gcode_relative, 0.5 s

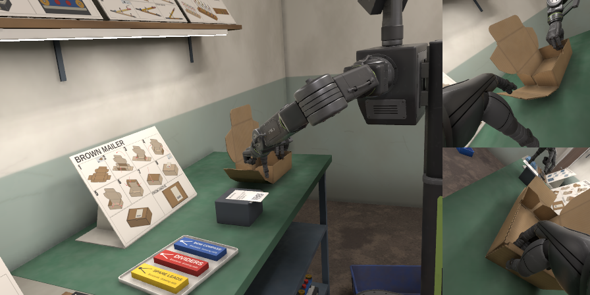R 501 -107 45, 1 0 -100, 3 100 0, 4, tips 11 26 105, 18 42 102, 4 44 101, -9 37 46, -19 35 43. L 418 259 120, 14 -30 -94, -81 51 -28, 81, tips 12 11 103, 20 -89 104, 5 -90 105, -8 -33 55, -18 -33 49. Base. Camera -210 1387 517, 55 -80 -24, -83 -54 -9

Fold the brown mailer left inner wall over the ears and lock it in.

T1 G91 G1 X0.0 Y0.0 Z0.0 A0.0 B0.0 C0.0 S0.1
T2 G91 G1 X0.4 Y0.5 Z-9.2 A-3.8 B-0.7 C11.6 S80.4
T2 M100 (thumb) 0.1 -1.7 1.1
T2 M100 (index) -0.2 1.3 0.2
T2 M100 (middle) 0.1 3.1 -0.2
T2 M100 (little) 0.8 1.0 0.4
